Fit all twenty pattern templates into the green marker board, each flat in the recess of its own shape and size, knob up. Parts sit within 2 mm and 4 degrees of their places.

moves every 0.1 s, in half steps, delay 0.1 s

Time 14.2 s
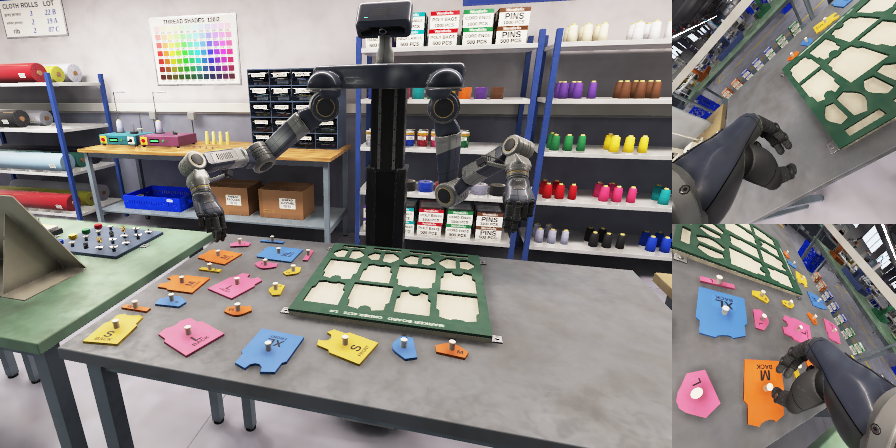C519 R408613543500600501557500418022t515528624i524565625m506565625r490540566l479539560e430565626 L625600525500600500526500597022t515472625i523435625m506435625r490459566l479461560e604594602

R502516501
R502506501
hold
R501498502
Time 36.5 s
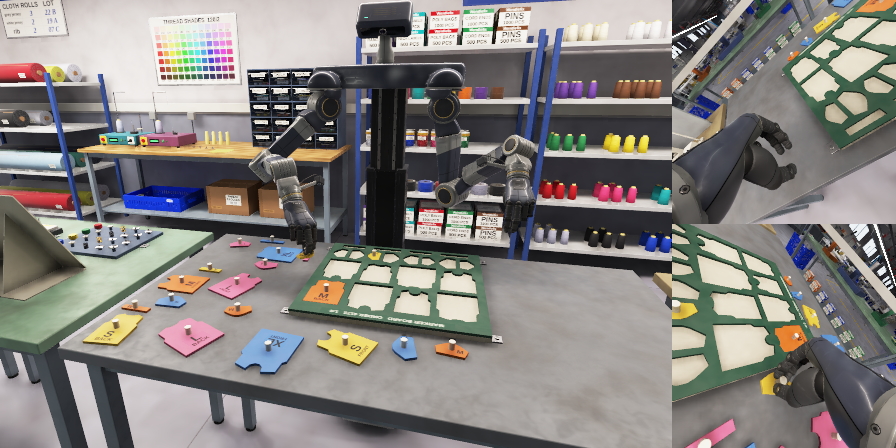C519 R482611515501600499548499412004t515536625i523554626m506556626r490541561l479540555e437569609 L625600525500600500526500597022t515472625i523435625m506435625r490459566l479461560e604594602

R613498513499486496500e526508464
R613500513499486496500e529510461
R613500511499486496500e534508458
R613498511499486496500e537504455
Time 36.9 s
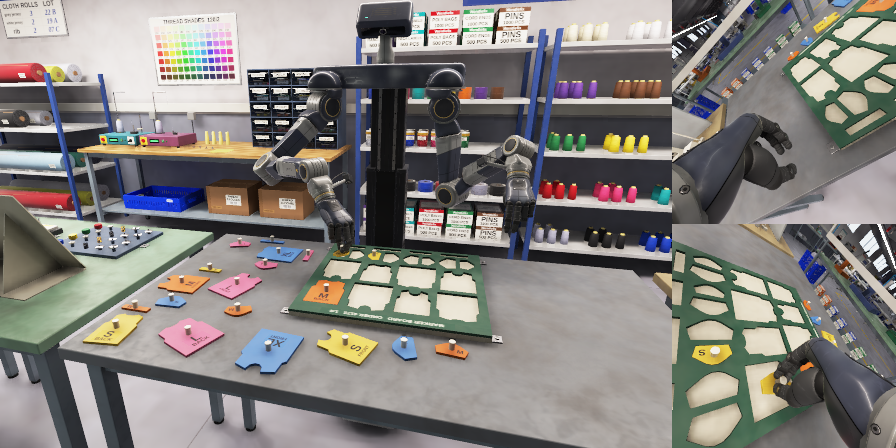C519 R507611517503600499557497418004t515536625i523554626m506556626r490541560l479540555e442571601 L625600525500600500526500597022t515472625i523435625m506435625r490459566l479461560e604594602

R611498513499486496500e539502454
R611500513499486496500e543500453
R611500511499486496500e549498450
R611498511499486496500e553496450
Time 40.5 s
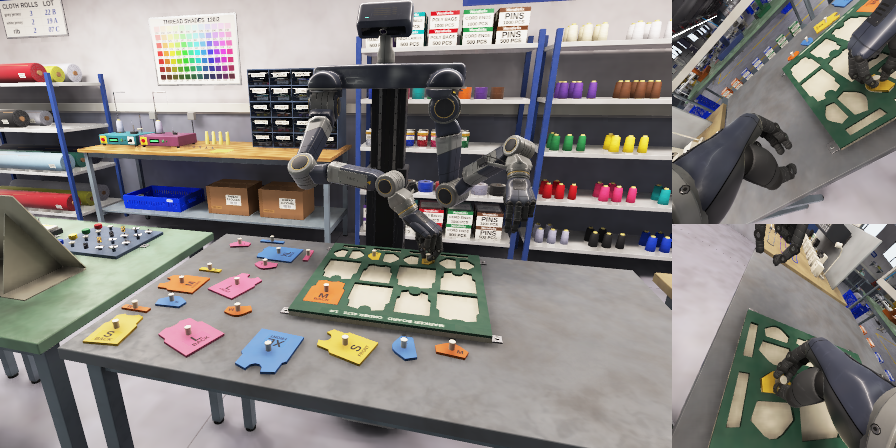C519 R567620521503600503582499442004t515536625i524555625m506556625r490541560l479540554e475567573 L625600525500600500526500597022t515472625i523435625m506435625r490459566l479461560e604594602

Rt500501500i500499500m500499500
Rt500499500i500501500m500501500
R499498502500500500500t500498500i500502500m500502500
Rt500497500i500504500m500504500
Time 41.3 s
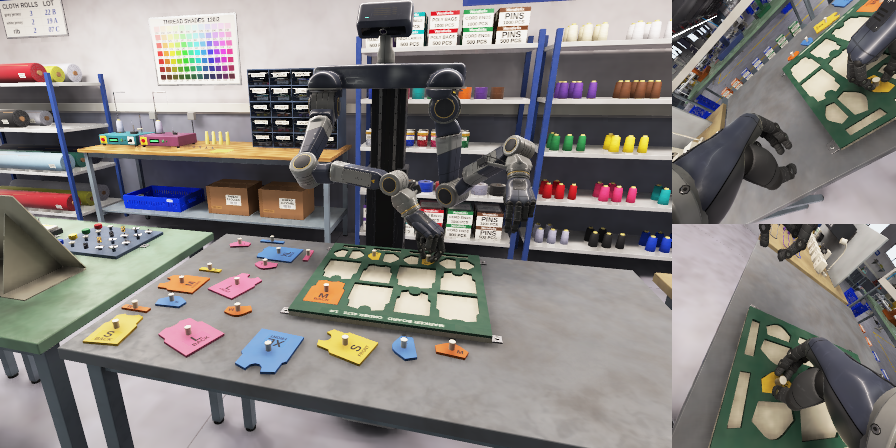C519 R567621521500600501582501442015t515531625i524561625m506562625r490541561l479540555e476567572 L625600525500600500526500597022t515472625i523435625m506435625r490459566l479461560e604594602

Rr500500502
Rl500500502
Rr500500502
Rr500500502
hold
Rr500499501l501500500
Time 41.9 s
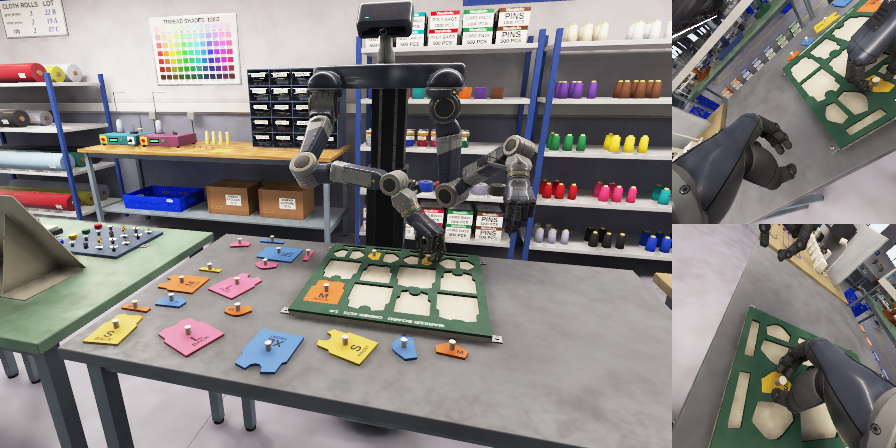C519 R567621521500600501582501442022t515528625i524565625m506565625r490540566l479539559e476567572 L625600525500600500526500597022t515472625i523435625m506435625r490459566l479461560e604594602

Rr500499501
hold
R499496502t500497500i500503500m500503500
R499478502m500504500
R492458502500498500500i500503500
R466452503500494500500e467482494
R435454503500488500500
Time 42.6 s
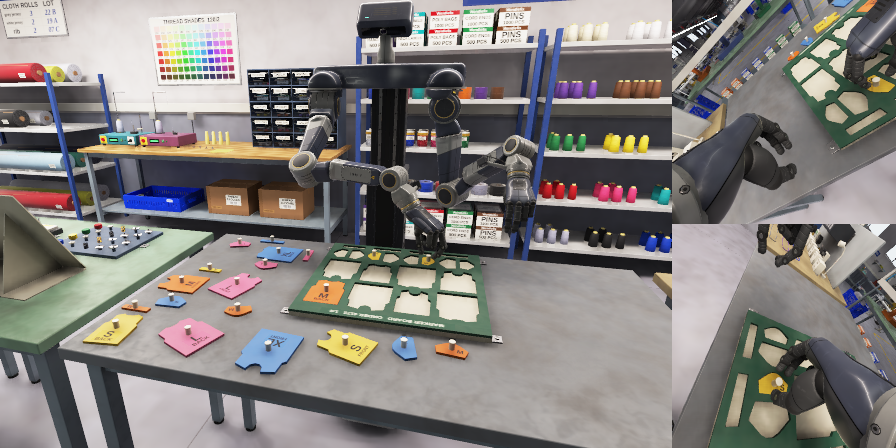C519 R566616521500600501582501443028t515525625i524568626m506569625r490540566l479539559e475565572 L625600525500600500526500597022t515472625i523435625m506435625r490459566l479461560e604594602

R405472503500480500500
R385490504500476500500t500503500i500496500m500496500
R377498506502474499500t501507498i500497499m500498499r500500499
R377500504502474499500t500503500i500497500m500497500r499500500e433496543
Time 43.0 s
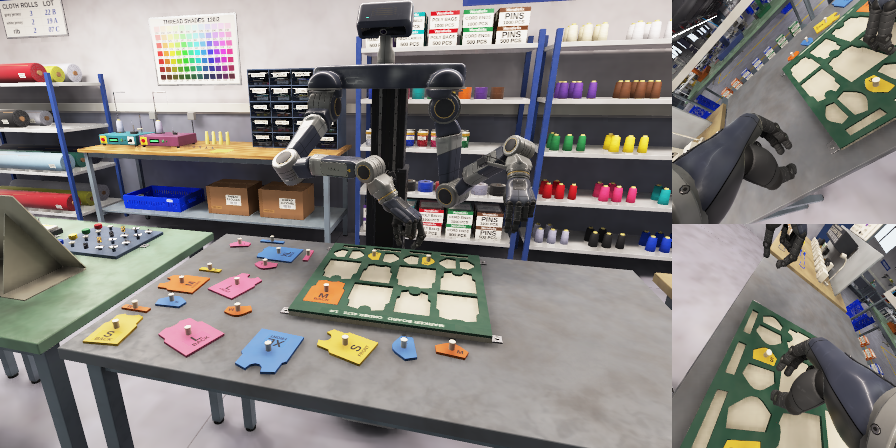C519 R547610522500600500589500454028t515526625i524568626m506568625r490540566l479539559e460565577 L625600525500600500526500597022t515472625i523435625m506435625r490459566l479461560e604594602

R377500504500474500500e441492541
R375500505500474500500e448494539
R377500504500472500500
R376500502501472502500
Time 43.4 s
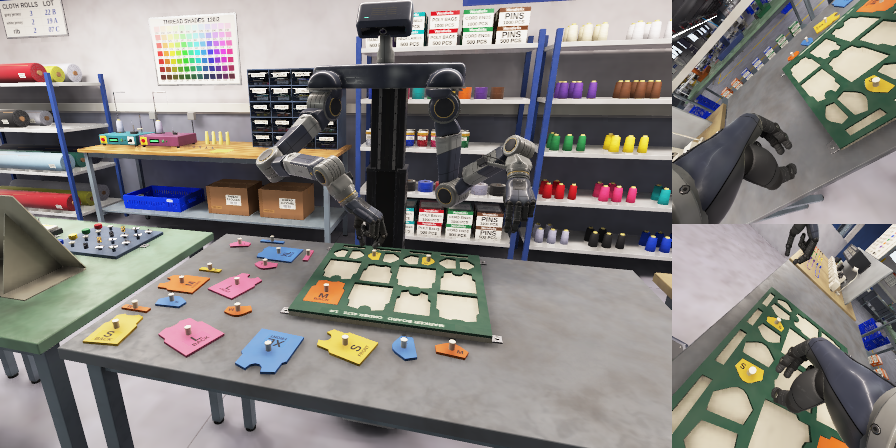C519 R517610523500600500597500475022t515528625i524565626m506566625r490540566l479539559e444564589 L625600525500600500526500597022t515472625i523435625m506435625r490459566l479461560e604594602

R376500502502474501500
R376500502502474499500e473478514
R376500502500474500500e473472507
R377500504500474500500e479470499
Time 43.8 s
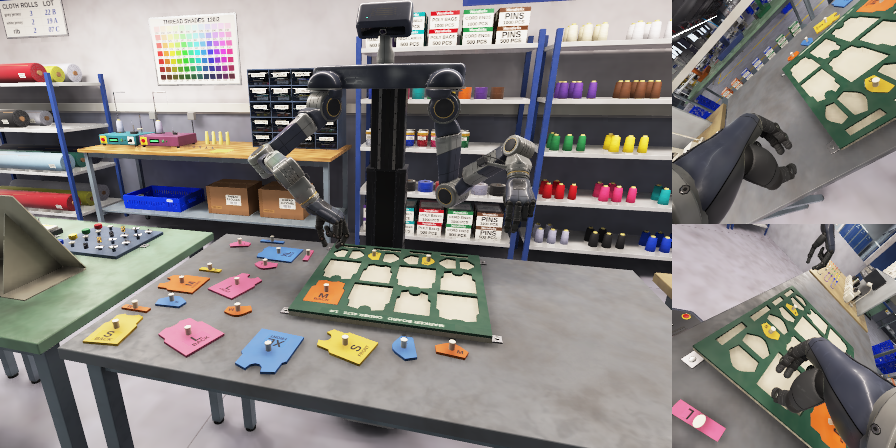C519 R493610523500600500600500493022t515528625i524565626m506565625r490540566l479539559e439561592 L625600525500600500526500597022t515472625i523435625m506435625r490459566l479461560e604594602

R379498504500474500500e485468490
R381498503501476502500e489466482
R393500504501478502500e494466477
R407504502500480500500
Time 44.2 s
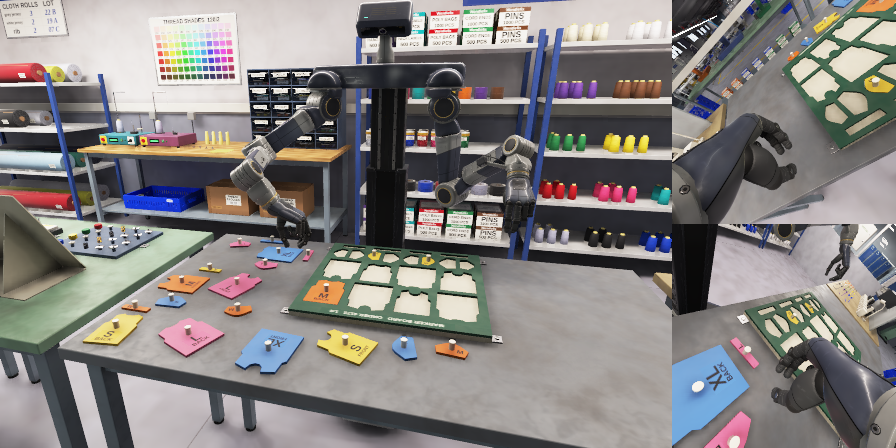C519 R465610523500600500599500512022t515528625i524565626m506565625r490540566l479539559e435555592 L625600525500600500526500597022t515472625i523435625m506435625r490459566l479461560e604594602

R428516503501484502500
R449526503501488502500
R469528502501492502500
R484522502
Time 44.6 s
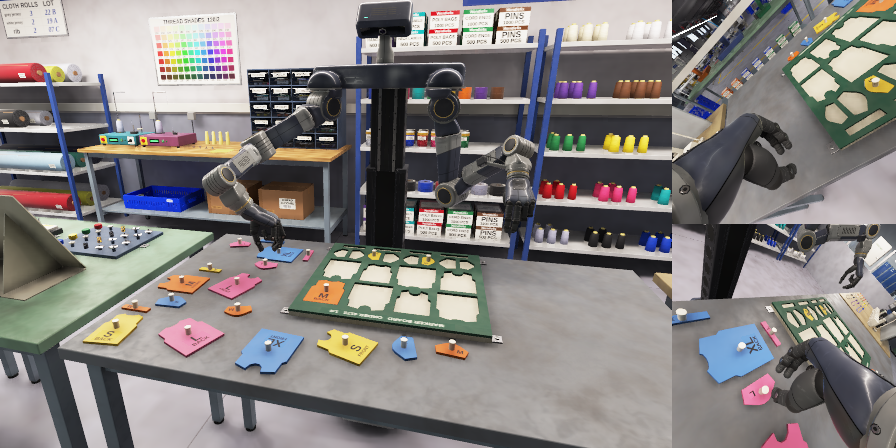C519 R448613524501600500597499524022t515528625i524565626m506565625r490540566l479539559e437550586 L625600525500600500526500597022t515472625i523435625m506435625r490459566l479461560e604594602

R495514503
R501506502
R502502501
hold
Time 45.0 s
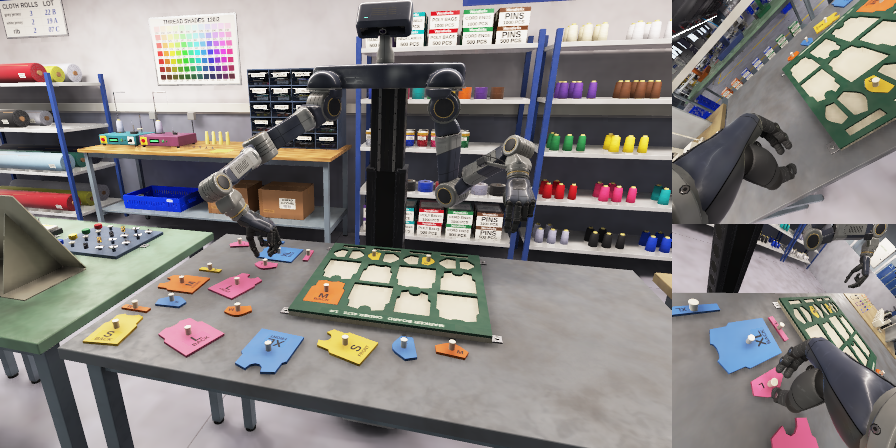C519 R446617524500600501597500526022t515528625i524565626m506565625r490540566l479539559e438550584 L625600525500600500526500597022t515472625i523435625m506435625r490459566l479461560e604594602

hold
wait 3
R503498503
hold
hold
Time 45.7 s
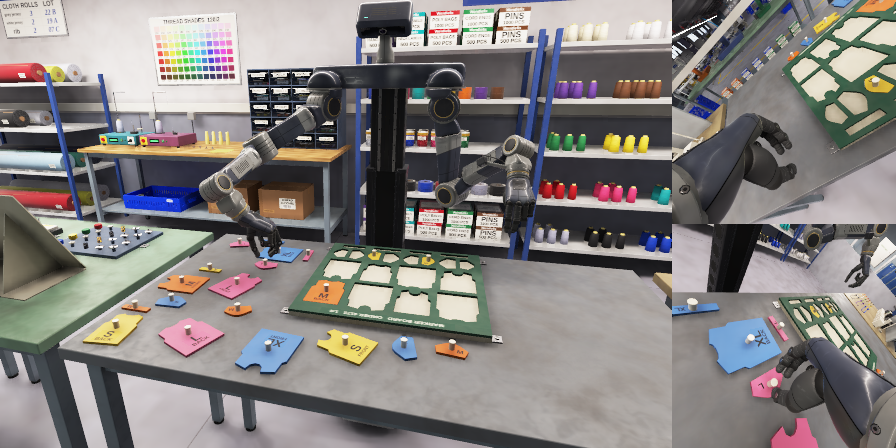C519 R446617524500600501597500526022t515528625i524565626m506565625r490540566l479539559e438550584 L625600525500600500526500597022t515472625i523435625m506435625r490459566l479461560e604594602

hold
R503516503
R503532505498500499500
R503532505
R501522504t500506500i500495500m500496500
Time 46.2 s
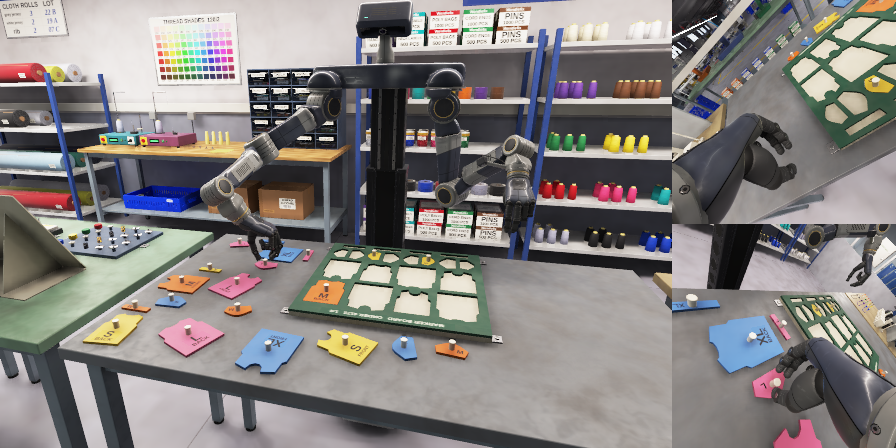C519 R447621524500600500597500526022t515528625i524565626m506565625r490540566l479539559e439552584 L625600525500600500526500597022t515472625i523435625m506435625r490459566l479461560e604594602

Rm500495500
Rt500507500i500494500m500495500
Rt500507500i500494500m501495500
Rt500506500i500494500m501495500
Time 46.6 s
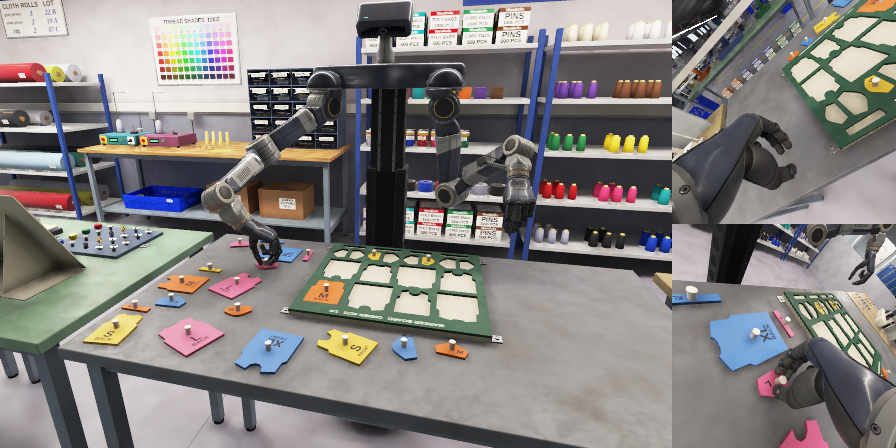C519 R447624524500600500597500526012t515534625i524560626m506561625r490540566l479539559e441553584 L625600525500600500526500597022t515472625i523435625m506435625r490459566l479461560e604594602

R501500502t500507500i500494500m500495500
Rt500505498i499498499m500498499
Rt501509497i499497498m499497498r500500499l500500499
R501498502t501510496r501500497l500500497
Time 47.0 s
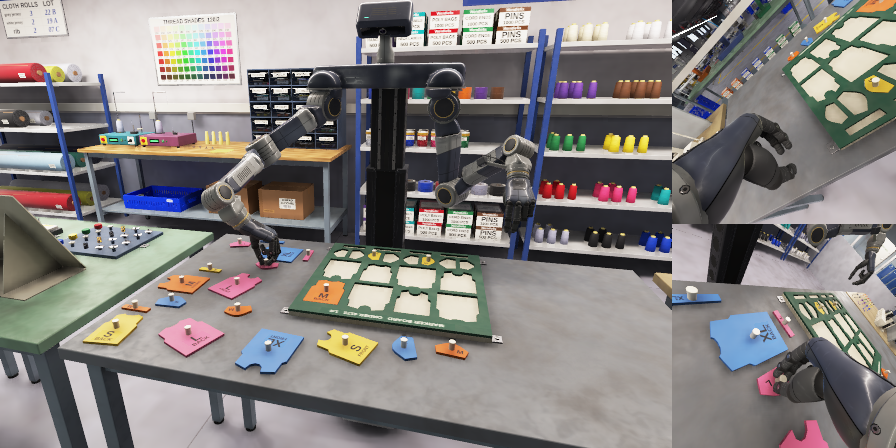C519 R447624524500600500597500526004t515538626i524556626m506558626r490540566l479539559e441553584 L625600525500600500526500597022t515472625i523435625m506435625r490459566l479461560e604594602

R503480503t501509497i499496499m500496498
R507458502500502500500i499496499r500500497
R521442503500510500500t500507498m500495498r500500497l501501498e472490526
R543438505500518500500
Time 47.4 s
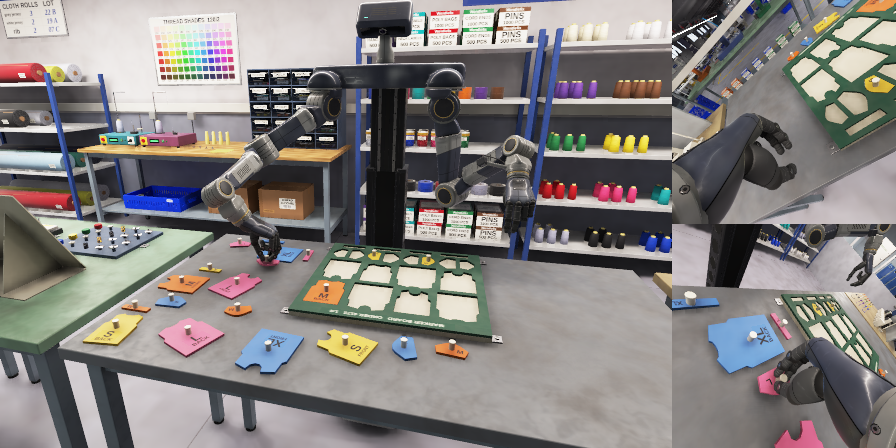C519 R447620524500600500597500525003t515539625i524556626m506559626r490540563l479539557e439552585 L625600525500600500526500597022t515472625i523435625m506435625r490459566l479461560e604594602

R572456505500528500500r500501497l501501498
R599480504498540501500
R609494504498544501500m500496498l500501498e499540544
R611498503500544500500e504534532
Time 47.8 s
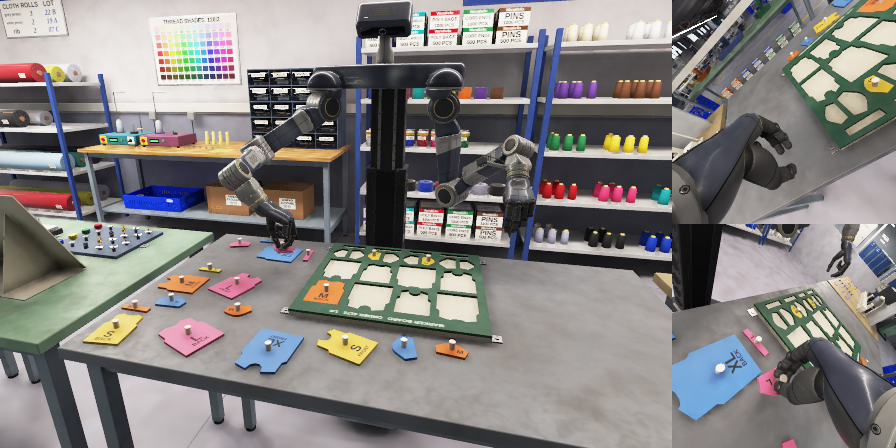C519 R462610524499600499600501504003t515539625i524556626m506558626r490541560l479540554e434557596 L625600525500600500526500597022t515472625i523435625m506435625r490459566l479461560e604594602

R613498505500546500500r499501499e511534524
R613498505500546500500
R611498503498546501500
R611500503498544501500
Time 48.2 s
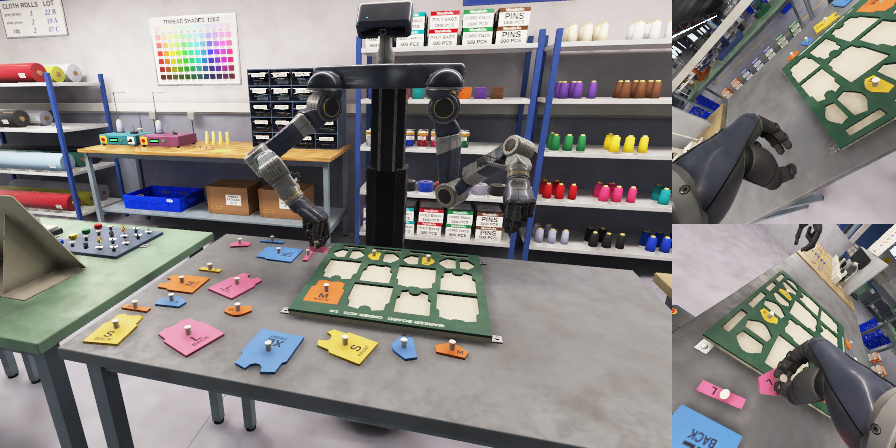C519 R487610525498600500595502470003t515539625i524556626m506558625r490541559l479541553e436564601 L625600525500600500526500597022t515472625i523435625m506435625r490459566l479461560e604594602

R611498505500544500500
R611498505499546498500e535518476
R609498504498546501500
R609498504498546501500
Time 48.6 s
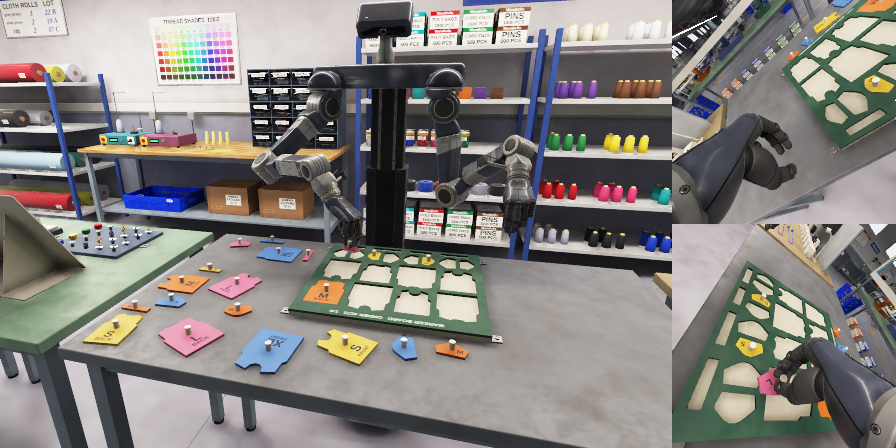C519 R512610525497600500579502439003t515539625i524556626m506558625r490541559l479541553e443569598 L625600525500600500526500597022t515472625i523435625m506435625r490459566l479461560e604594602

R609500504500546500500
R607500504501544502500
R598500502499542502500
R586500504498536501500e577500454
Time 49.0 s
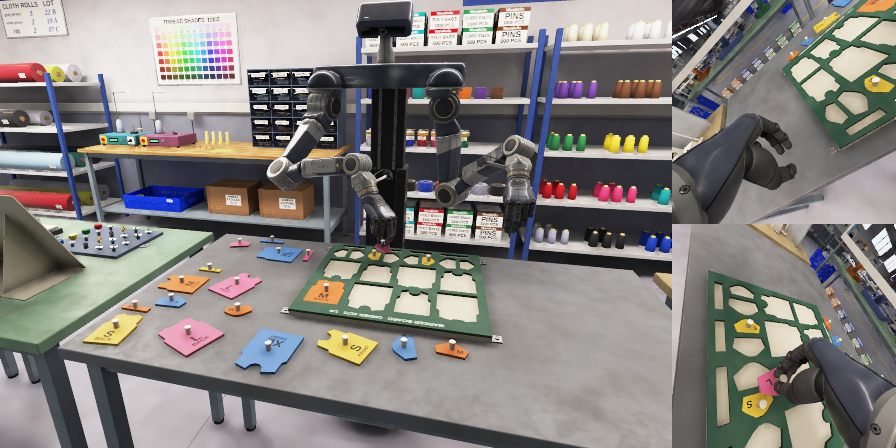C519 R537610526496600501555503416003t515539625i524556626m506558625r490541559l479541553e459574588 L625600525500600500526500597022t515472625i523435625m506435625r490459566l479461560e604594602

R568504505500530500500e562496462
R551508503500524500500
R532514502498514501500
R515516502498506501500
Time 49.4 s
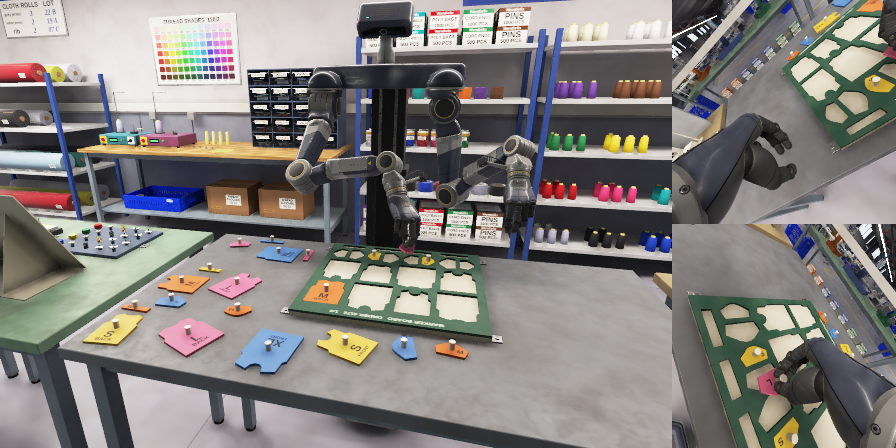C519 R553611526496600502533503406003t515539625i524556626m506558625r490541559l479541553e474574579 L625600525500600500526500597022t515472625i523435625m506435625r490459566l479461560e604594602

R505512503
R499506502
hold
hold
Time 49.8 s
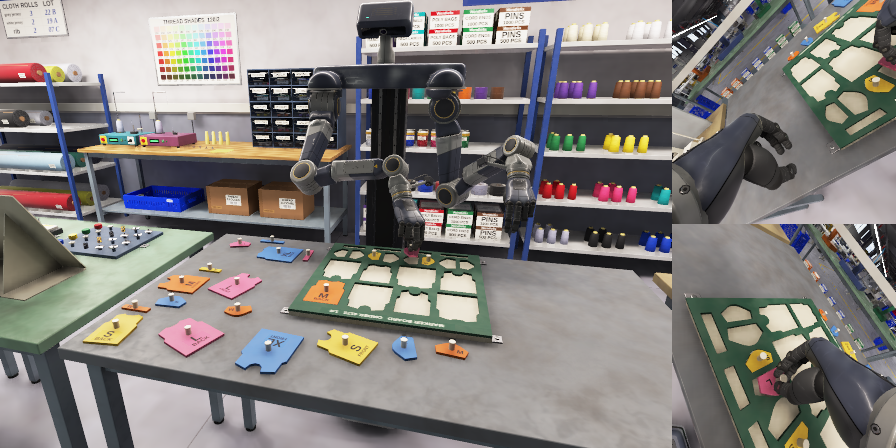C519 R555614526496600502531503405003t515539625i524556626m506558625r490541559l479541553e476574579 L625600525500600500526500597022t515472625i523435625m506435625r490459566l479461560e604594602

hold
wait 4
R497512503502496499500
R494522502506492498500
R494522502504494499500
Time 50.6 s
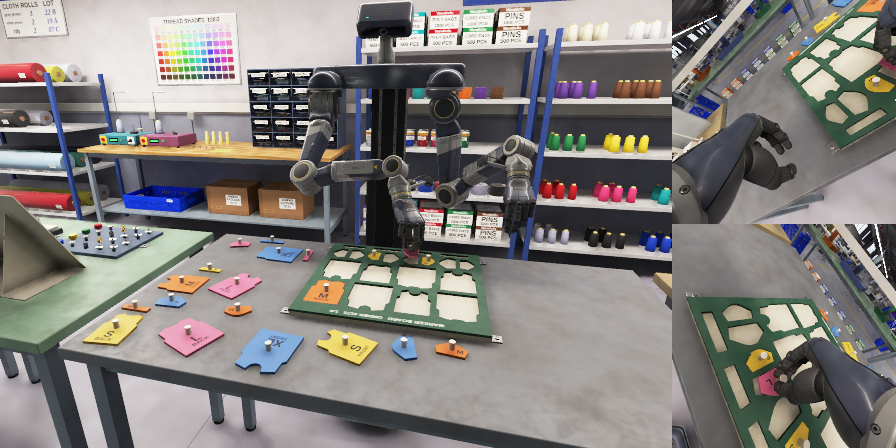C519 R555615526496600502532503405003t515539625i524556626m506558625r490541559l479541553e476574580 L625600525500600500526500597022t515472625i523435625m506435625r490459566l479461560e604594602

R496516501
R499508502
R501502502
R503502497
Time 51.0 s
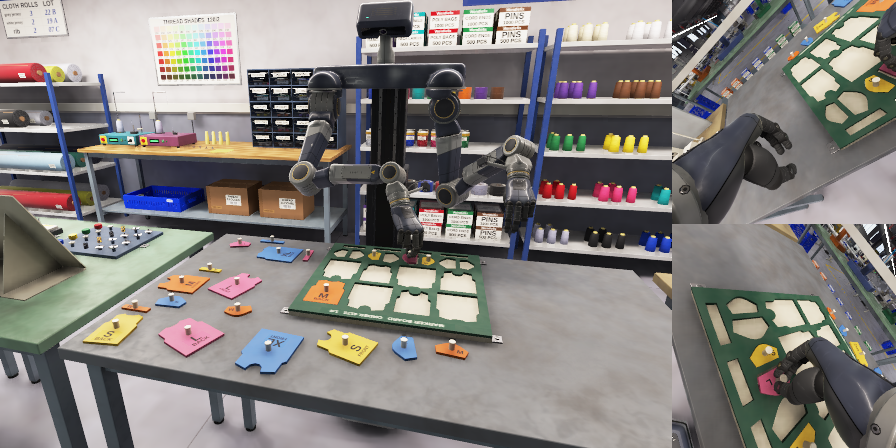C519 R554619526496600504535505406003t515539625i524556626m506558625r490541559l479541553e475575581 L625600525500600500526500597022t515472625i523435625m506435625r490459566l479461560e604594602

R503502495499500498500
R499502498497500495500
R497504503492500494500
R495504505492500494500
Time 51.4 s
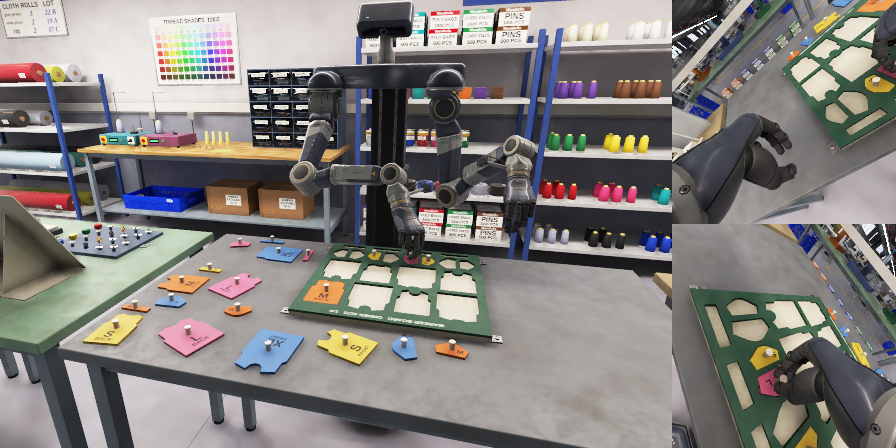C519 R555620525498600503535504406003t515538625i524556625m506558625r490541559l479541553e475576581 L625600525500600500526500597022t515472625i523435625m506435625r490459566l479461560e604594602

R495502505495500495500t500506498i499498499m500497499
R497500505497500497500t500502500i500499500m500499500
Rt500499500i500501500m500501500
R499500502t500498500i500502500m500502500
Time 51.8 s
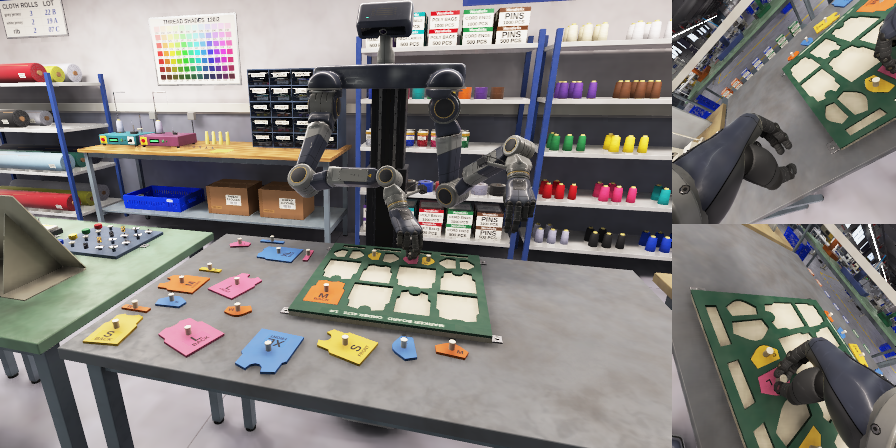C519 R555621526501600499535498406004t515538625i524556626m506558626r490541559l479541553e473578585 L625600525500600500526500597022t515472625i523435625m506435625r490459566l479461560e604594602

Rt500496500i500503500m500503500
Rt500495500i500504500m500504500
Rt500489499i500508499m500509499r500500502l500499502
Rt500489499i500506500m500506500r500500504
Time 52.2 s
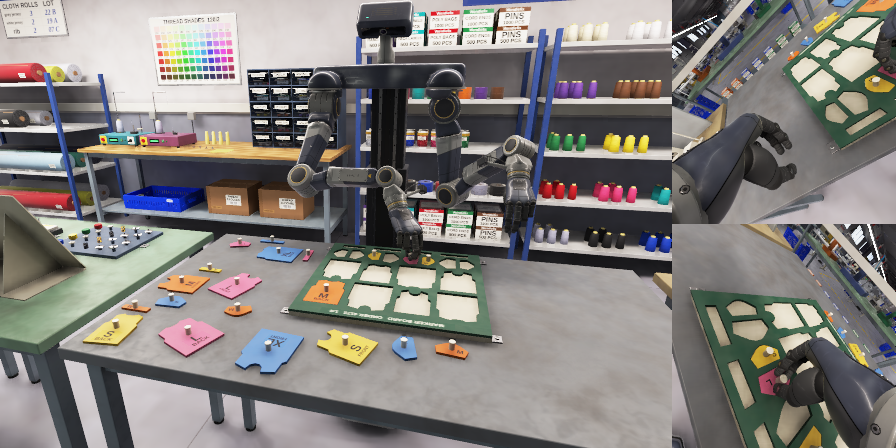C519 R555621526501600499535498406010t515535625i524559626m506562626r490541559l479541553e473578585 L625600525500600500526500597022t515472625i523435625m506435625r490459566l479461560e604594602

Rt500491499m500501500l501498503
Rt500499500m500498500r500500503l501499503
Rt500502500r500500502l501499503
Rt500503500r500500502l500500502
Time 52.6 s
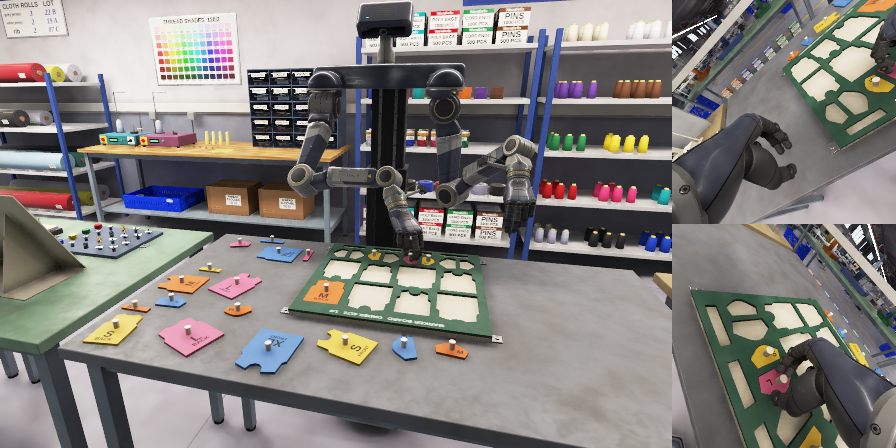C519 R555621526501600499535498406026t515525624i524565626m506566625r490541563l479539556e473578585 L625600525500600500526500597022t515472625i523435625m506435625r490459566l479461560e604594602

Rr500500502l500500502
Rt500501500
hold
R499494502t500497500i499504500m500504500r500499501
R497478503e495490489
R490460503500502500500i500503500m500503500
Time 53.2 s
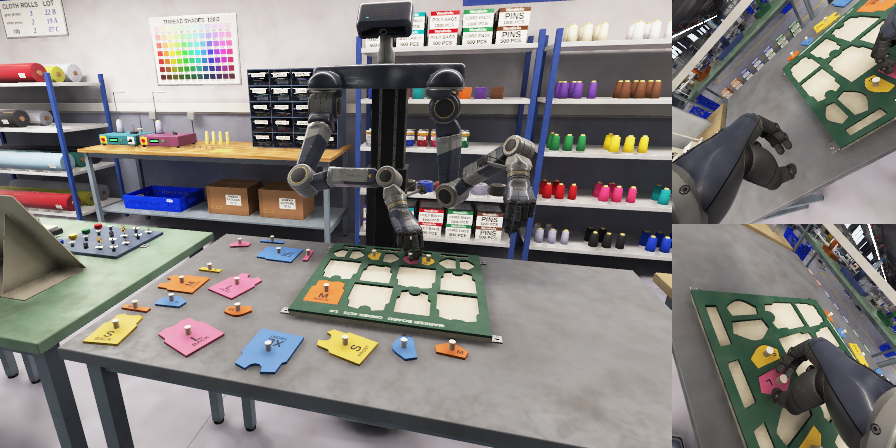C519 R555621526501600499535498406024t515527624i524566626m506566625r490541565l478539559e473578585 L625600525500600500526500597022t515472625i523435625m506435625r490459566l479461560e604594602

R469452508500510500500
R442454516500518500500
R412472520500528500500
R391490525501536502500t500504500i500496500m500496500e457524563
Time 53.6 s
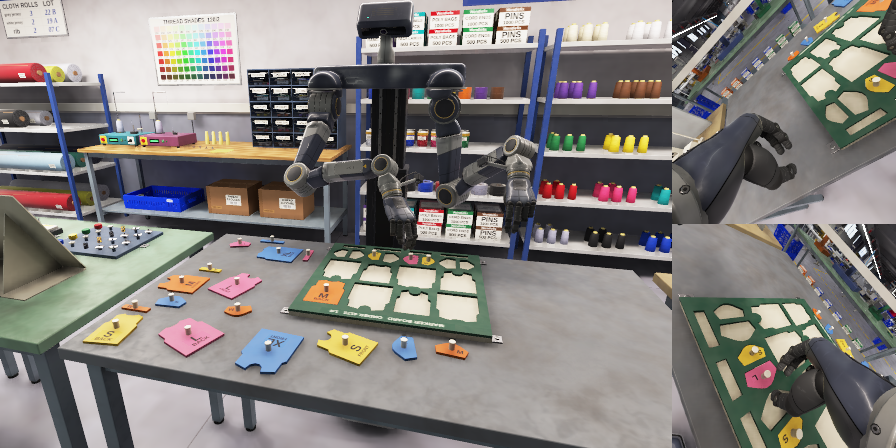C519 R548611527502600498528498404029t515525624i524569626m506569625r490540566l479539559e469578586 L625600525500600500526500597022t515472625i523435625m506435625r490459566l479461560e604594602

R385498527502538501500t501504500i500497500m500498500r500500499e459524571
R385502527502538501500t500503500i500497500m500497500r500501500e468526579
R383502527502538501500t500503499i500497499r500501500e474524582
R383500527502538501500t500506499i499496499m500497499r500500498l500500498e480520580
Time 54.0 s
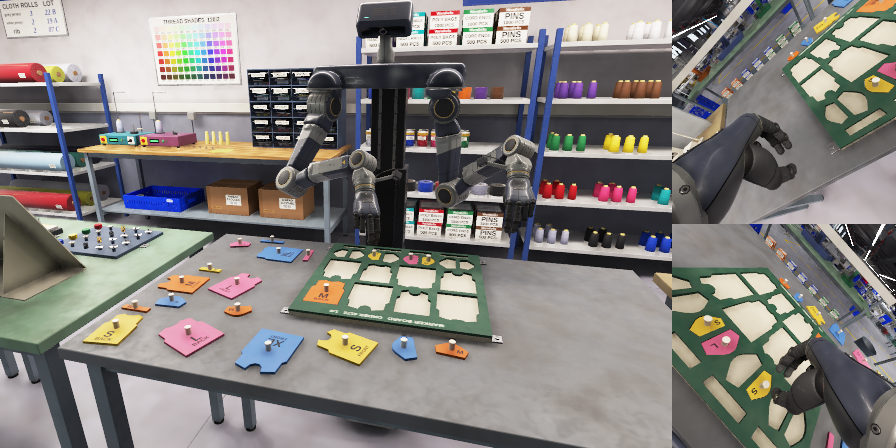C519 R523610532501600499500499400023t515528624i524566626m506566625r490540566l479539559e461584602 L625600525500600500526500597022t515472625i523435625m506435625r490459566l479461560e604594602

R385502527501538502500t500500501i499500500m500499500r500499500l500500501e485514576
R385502527501538502500t500498501i500502500e488508572
R383502526502538501500m500501501r500500501l501500501e489504565
R385502525502538501500e491500558
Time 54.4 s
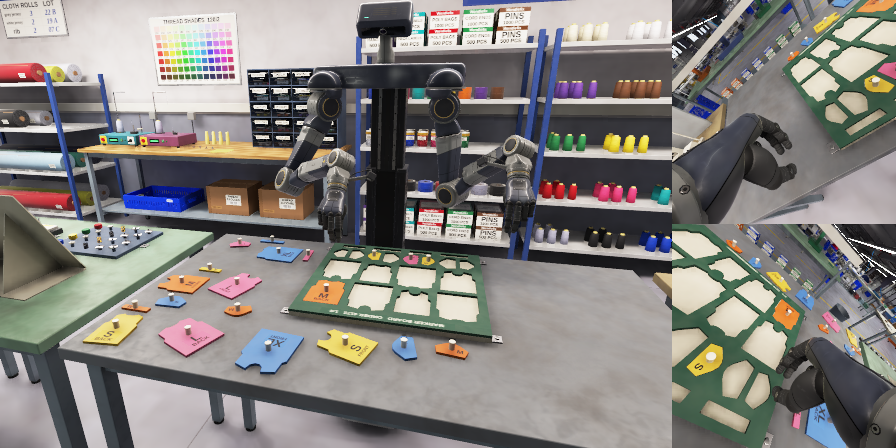C519 R497610537501600499471499404020t515530624i523564625m506565625r490540565l478539560e457587620 L625600525500600500526500597022t515472625i523435625m506435625r490459566l479461560e604594602

R385500527502538501500e489498553
R387500526502536501500e490496546
R399502523500534500500e493496537
R413506522500530500500
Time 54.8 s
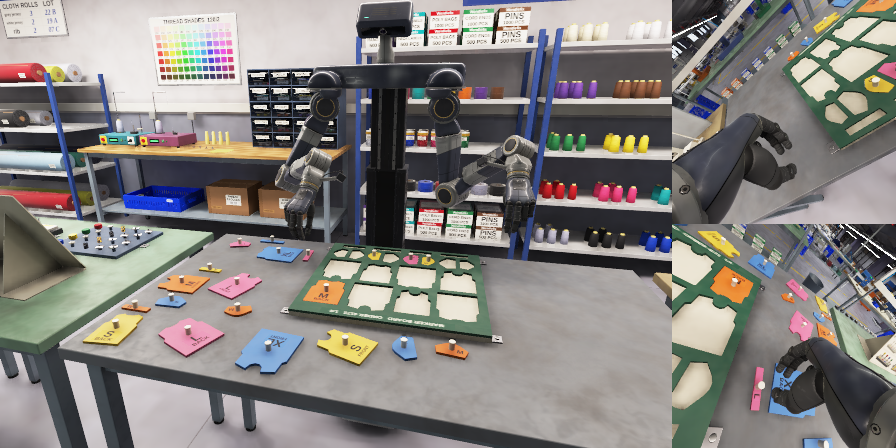C519 R472610543501600500445500417022t515529624i524566625m506565626r490540566l479539559e455587632 L625600525500600500526500597022t515472625i523435625m506435625r490459566l479461560e604594602

R430516517502522501500
R449526512501516502500
R471526508501510502500
R487522506
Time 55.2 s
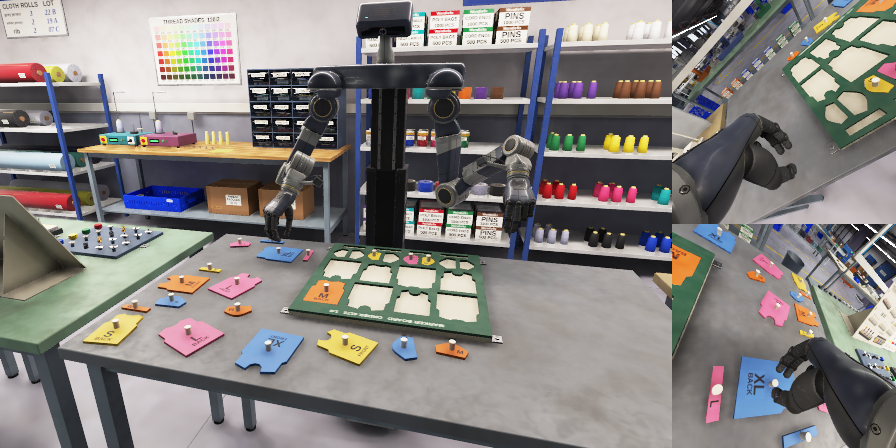C519 R456614546501600500431501428022t515528624i524566625m506565626r490540566l479539559e455586639 L625600525500600500526500597022t515472625i523435625m506435625r490459566l479461560e604594602

R497514503500502500500
R499508502
hold
hold
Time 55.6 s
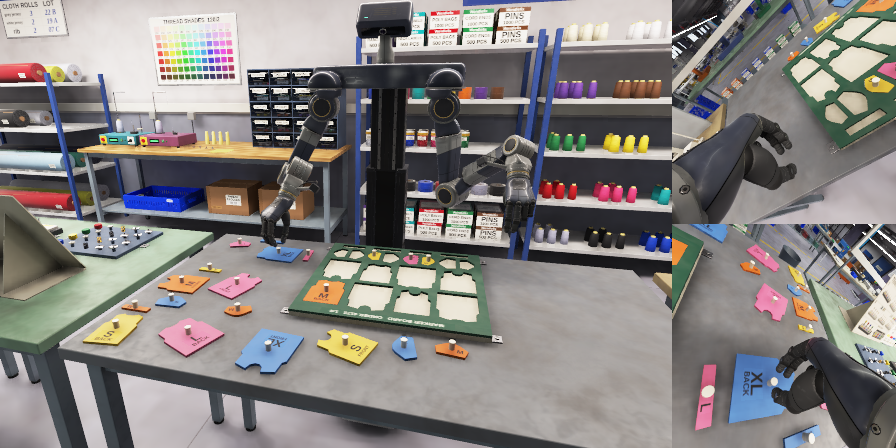C519 R454618547501600501429501430022t515528624i524566625m506565626r490540566l479539559e456586640 L625600525500600500526500597022t515472625i523435625m506435625r490459566l479461560e604594602

hold
hold
hold
R502498501
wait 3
R502516499
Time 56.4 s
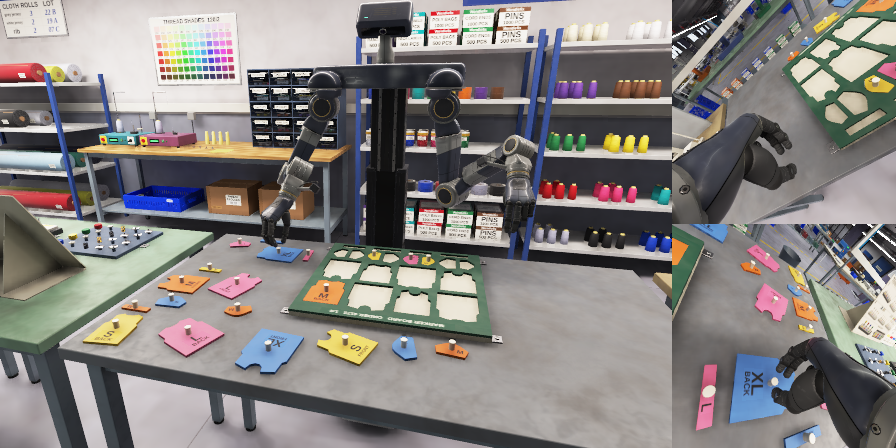C519 R454617547500600501429501430022t515528624i524566625m506565626r490540566l479539559e456586640 L625600525500600500526500597022t515472625i523435625m506435625r490459566l479461560e604594602

R501530498498498501500
R499530498
R500522500t500505500i500497501m500495500
Rt500506500m500494500
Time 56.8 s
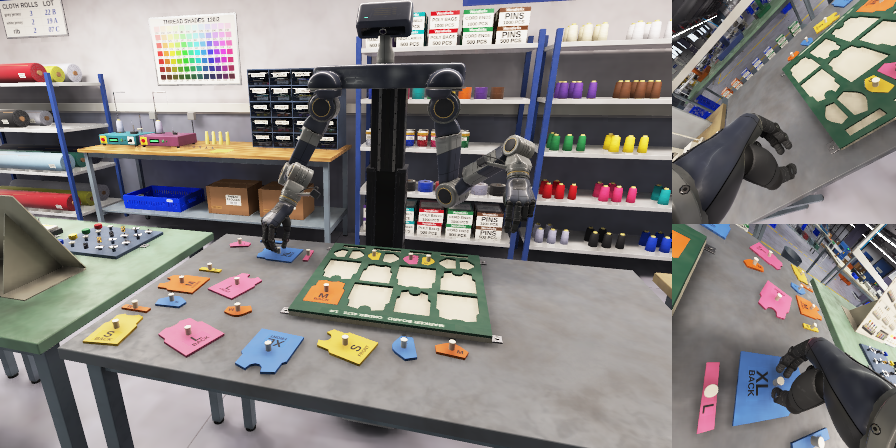C519 R454622546500600500429500429022t515528624i524566625m506565626r490540566l479539559e457587641 L625600525500600500526500597022t515472625i523435625m506435625r490459566l479461560e604594602

R501502502i500495500m500494500
Rt500505500i500493500m500494500
Rt500505500i500493500m500494500
Rt500505500i500494500m500494500
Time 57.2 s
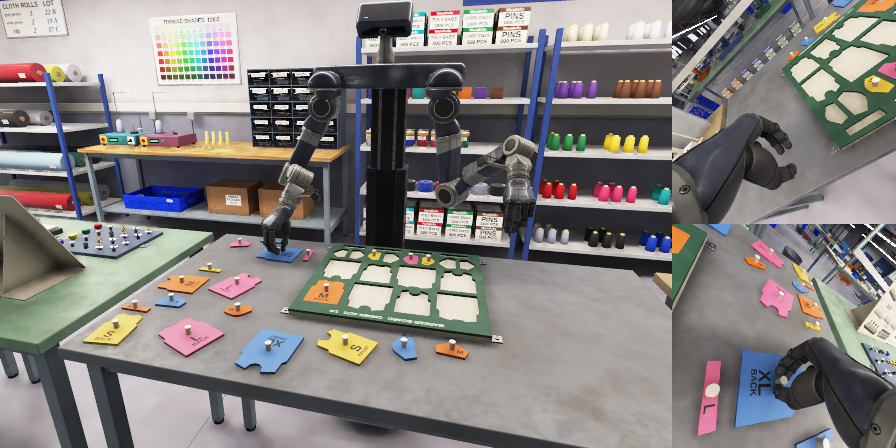C519 R454624546500600500429500429010t515534625i524560626m506559626r490540566l479539559e457587641 L625600525500600500526500597022t515472625i523435625m506435625r490459566l479461560e604594602

Rt500500499i500493499m500500499
Rt500505498i500497499m500497498
Rt501509497i499497498m500495497r500501498l500500498
Ri499499499r500500497
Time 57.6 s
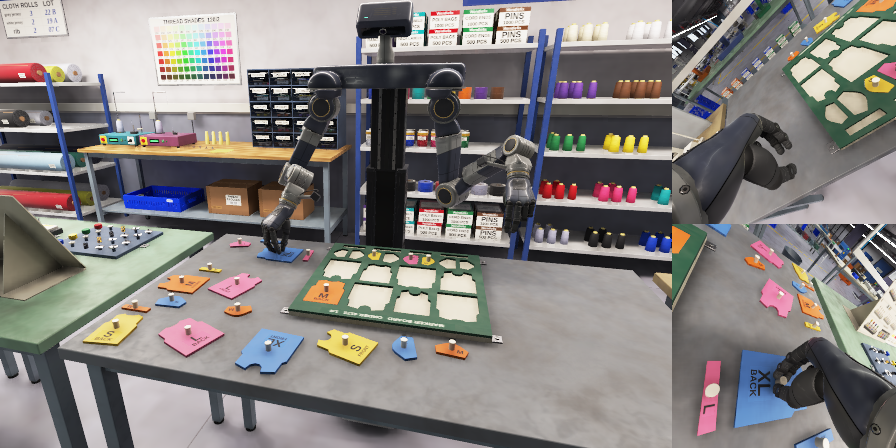C519 R454624546500600500429500429005t515535625i524553626m506557626r490540566l479539559e457587641 L625600525500600500526500597022t515472625i523435625m506435625r490459566l479461560e604594602

R501496502r500500497l500500497
R501478502r500500497
R506458498500498500500t500507498r500500497l501501498
R521444492501490502500r500500497l501501498e486496473
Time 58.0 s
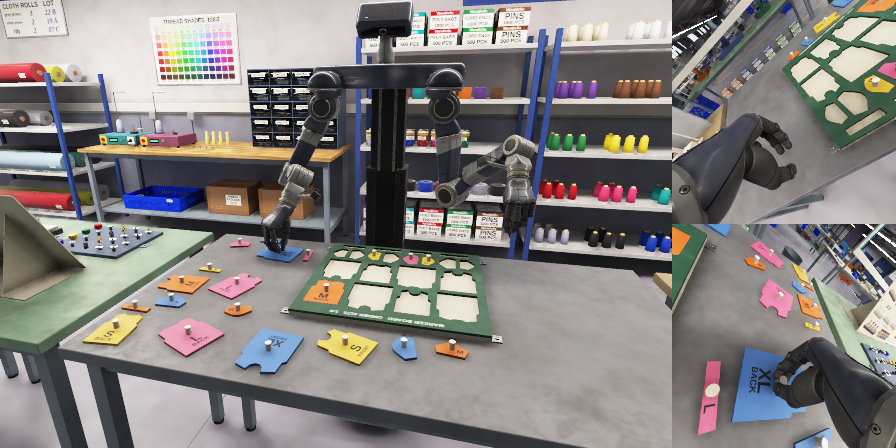C519 R454622546500600500429500429004t516537624i524554625m507557626r490540562l479539556e457587641 L625600525500600500526500597022t515472625i523435625m506435625r490459566l479461560e604594602

R541438483501482502500e481494460
R566456468500470500500r500501498l500500498e482494449
R589480455500458500500e483494445
R599494451499454502500e485490438
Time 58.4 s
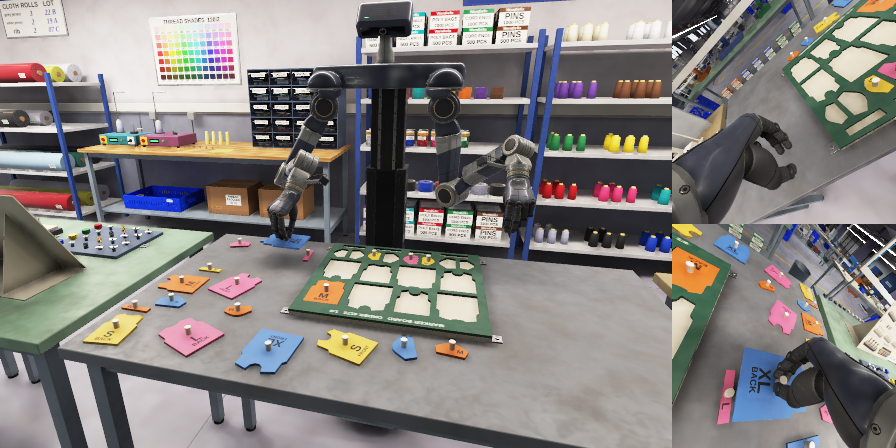C519 R466610540500600500444500417004t516536624i524554625m507557626r490541559l479540554e453585629 L625600525500600500526500597022t515472625i523435625m506435625r490459566l479461560e604594602

R601498452499452502500e486488433
R601500452500452500500e489484428
R601498452500452500500e494480425
R599498453498454501500e498476422
